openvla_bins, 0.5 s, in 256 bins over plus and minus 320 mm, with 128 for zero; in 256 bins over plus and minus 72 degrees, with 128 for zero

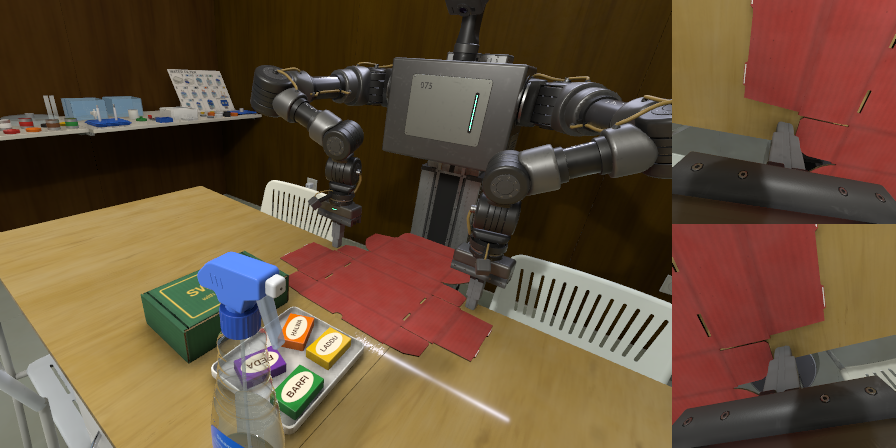R 3 51 957, -8 90 42, -77 -32 55, 0. L 294 170 747, -6 91 41, -77 -31 56, 0. Base. Camera 457, 7 -91 -42

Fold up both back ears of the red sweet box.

130 127 126 128 128 128 0 126 126 128 128 128 128 3 128 128 128
